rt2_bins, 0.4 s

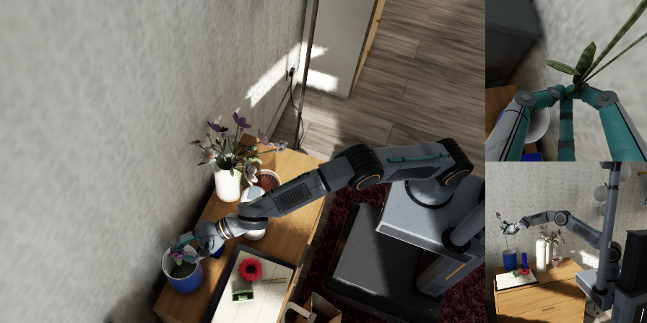R 707 597 350, 70 56 -44, 70 -66 26, 1, tips 0 -8 146, 7 4 145, -8 5 146. Camera 336 931 1611, 22 -46 -86, -92 -40 -2

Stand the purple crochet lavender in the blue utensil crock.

0 125 137 67 88 120 143 255 128 128 128 128 128 128 128 128 128
